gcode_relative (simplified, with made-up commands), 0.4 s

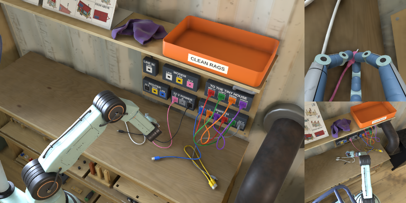R 624 -63 16, 62 53 -58, 78 -52 35, 6, tips 0 -13 145, 6 3 143, -10 9 145. Base. Camera -348 -690 1298, 61 37 -70, 51 -86 0

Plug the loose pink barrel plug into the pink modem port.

G91 G1 X-0.4 Y0.4 Z4.1 A0.0 B0.0 C0.0 S0.0
M100 (thumb) 0.0 1.6 -1.0
M100 (index) -3.6 -2.0 -2.1
M100 (middle) 3.9 -3.1 -2.7
